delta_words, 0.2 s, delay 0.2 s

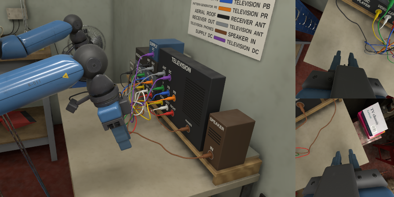R -42 372 527, 33 94 5, 13 0 -99, 27. L -231 375 1060, 27 94 20, 60 0 -80, 27. Base. Camera 1308, 2 43 90, 100 -5 0

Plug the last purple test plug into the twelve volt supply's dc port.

R left 1 down 4 near 10 cw 1 L right 0 B500500500
